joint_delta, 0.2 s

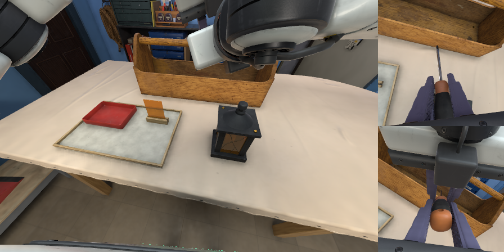R joints 116 23 -84 121 -126 100 73, 512 -47 307, 91 0 -42, 14 -94 31, 33. L joints 113 8 -74 70 -91 92 77, 553 -44 297, 41 -23 -88, 14 -94 31, 26. Torso joints 397. Base. Camera 150 5 416, 69 4 -72, 6 -100 0

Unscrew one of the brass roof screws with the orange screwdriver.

R500499500500500501500467 L500500500500500500500540 B500500500
